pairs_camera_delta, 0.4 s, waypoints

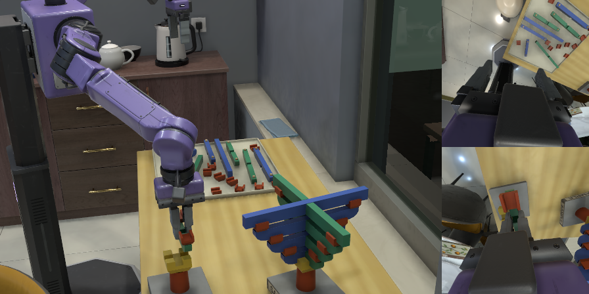R -81 177 1175, 4 92 39, 96 -14 23, 14. L -137 -363 1836, 4 92 39, 41 34 -85, 94. Base. Camera 772, -4 -92 -39

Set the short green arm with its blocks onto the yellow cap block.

R: position x=-11 y=+15 z=-19 rotation rx=-0.4 ry=+0.0 rz=+0.0 grip=-14 | L: position x=+0 y=+0 z=+0 | base forward=+0 left=+0 turn_left=+0.0
